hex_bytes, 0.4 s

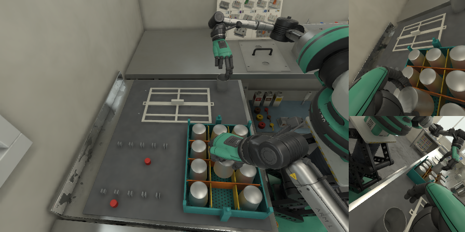R 202 505 727, 3 99 -13, 18 -14 -97, 76, tips 15 1 124, 24 92 125, 6 92 126, -10 40 66, -21 39 59. L 118 483 256, 1 100 0, 64 -1 -77, 44, tips 16 -16 125, 24 -75 126, 6 -75 125, -10 -43 56, -22 -42 51. Base. Camera 624, -5 74 67, 100 7 0

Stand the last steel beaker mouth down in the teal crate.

8077E08FB7EE7DB7F734B8008008008008008008008008008008008008008008007FB7F995882B7D1804B1B800800800800800800800800800800800800800800800800800800
